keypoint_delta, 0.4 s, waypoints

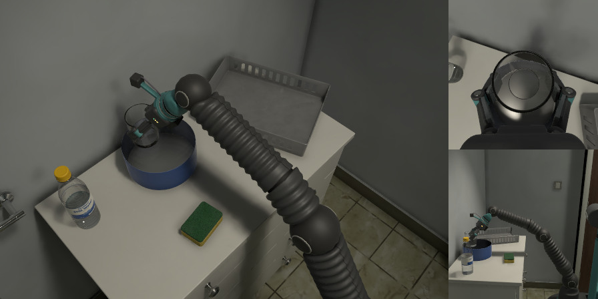R -210 780 671, -63 73 27, 39 0 92, 77. Camera 1720, 0 80 60, 100 0 0

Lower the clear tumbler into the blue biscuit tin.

R489560504511501526489500475
